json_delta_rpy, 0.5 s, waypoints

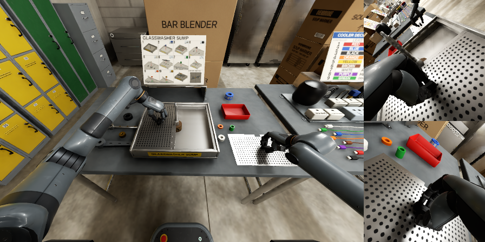R 477 -431 21, 4 3 -100, 100 -3 4, 26, tips 17 24 124, 25 67 125, 6 66 125, -13 40 66. L 595 125 97, 0 -1 -100, 2 100 -1, 8, tips 16 -35 123, 25 -59 125, 6 -59 124, -13 -40 59. Base. Head 0 45. Camera 131 1 554, 71 0 -71, 0 -100 0

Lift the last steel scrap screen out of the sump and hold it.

{"right": {"position": {"x": 0.1, "y": 3.1, "z": 42.1}, "rotation": {"roll": 0.0, "pitch": 0.1, "yaw": 0.4}, "grip": 0.58, "thumb": {"thumb_x": -0.7, "thumb_y": -16.7, "thumb_z": -0.1}, "index": {"index_x": 2.1, "index_y": 16.9, "index_z": 0.0}, "middle": {"middle_x": 0.0, "middle_y": 17.0, "middle_z": 0.0}, "ring": {"ring_x": -0.1, "ring_y": 0.0, "ring_z": 0.1}}, "left": {"position": {"x": 0.3, "y": -0.9, "z": 21.0}, "rotation": {"roll": 0.1, "pitch": 0.0, "yaw": 0.0}, "grip": 0.00, "thumb": {"thumb_x": 4.4, "thumb_y": -31.0, "thumb_z": -14.6}, "index": {"index_x": -1.0, "index_y": 16.0, "index_z": -6.8}, "middle": {"middle_x": 0.0, "middle_y": 14.0, "middle_z": -7.0}, "ring": {"ring_x": 0.1, "ring_y": -0.8, "ring_z": -1.5}}, "head": {"pan": 0.1, "tilt": -0.1}}
